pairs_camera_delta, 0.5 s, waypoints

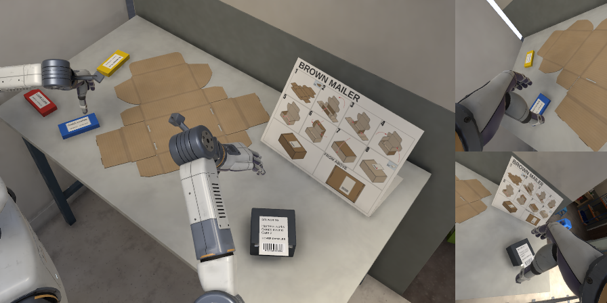R 10 56 1134, 0 62 79, 83 -43 34, 96, tips 15 -12 123, 21 106 124, 4 106 125, -13 107 122, -28 104 102. L -428 -162 1465, 0 62 79, -1 79 -62, 80, tips 15 -1 126, 21 -96 126, 4 -97 125, -12 -99 122, -28 -99 105. Base. Camera 1219, 0 -62 -79

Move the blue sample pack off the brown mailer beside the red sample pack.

R: position x=+0 y=+0 z=+0 | L: position x=-76 y=+19 z=+58 rotation rx=+0.0 ry=-17.0 rz=-20.8 grip=+7 thumb thumb_x=+0 thumb_y=+6 thumb_z=-1 index index_x=+0 index_y=-2 index_z=+0 middle middle_x=+0 middle_y=-1 middle_z=+0 ring ring_x=+0 ring_y=+0 ring_z=+0 little little_x=+0 little_y=+0 little_z=+0 | base forward=+0 left=+0 turn_left=+0.0
